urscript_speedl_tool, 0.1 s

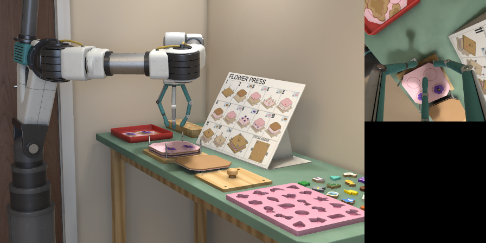R -27 425 2112, 0 100 0, 85 0 -52, 45, tips 0 -29 199, 25 15 200, -25 14 200. Base. Camera 518, 0 19 98, 100 0 0

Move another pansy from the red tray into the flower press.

speedl(in_tool([0.142, -0.214, 0.001, 0.00, 0.00, 0.00]), a=5)
rq_move(189)
set_thumb([0.000, 0.000, 0.000])
set_index([0.000, 0.000, 0.000])
set_middle([0.000, 0.000, 0.000])
set_base([0.000, 0.000, 0.00])
